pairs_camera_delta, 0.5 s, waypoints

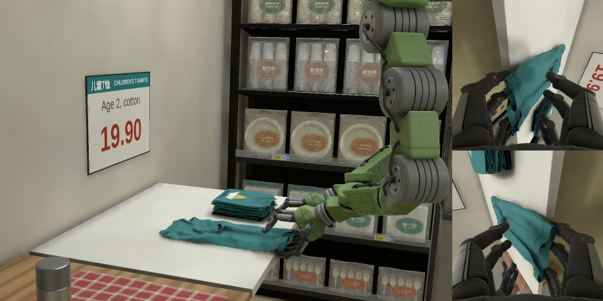R 172 225 1547, -82 52 23, 53 85 -2, 60, tips 19 -38 146, 18 38 147, -18 38 147, -18 -38 147. L 138 245 1443, -74 48 47, -53 -85 2, 59, tips 19 38 147, 18 -37 146, -18 -37 147, -18 37 147. Base. Camera 544, 3 -98 -19

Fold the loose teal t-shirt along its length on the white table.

R: position x=+4 y=+4 z=-1 grip=-20 thumb thumb_x=+0 thumb_y=+8 thumb_z=+0 index index_x=+0 index_y=-11 index_z=-1 middle middle_x=+0 middle_y=-11 middle_z=-1 ring ring_x=+0 ring_y=+11 ring_z=-1 | L: position x=+4 y=+2 z=+0 rotation rx=-0.3 ry=+0.1 rz=-0.3 grip=-15 thumb thumb_x=+0 thumb_y=-8 thumb_z=+0 index index_x=+0 index_y=+11 index_z=-1 middle middle_x=+0 middle_y=+12 middle_z=-1 ring ring_x=+0 ring_y=-11 ring_z=-1 | base forward=+0 left=+0 turn_left=+0.0
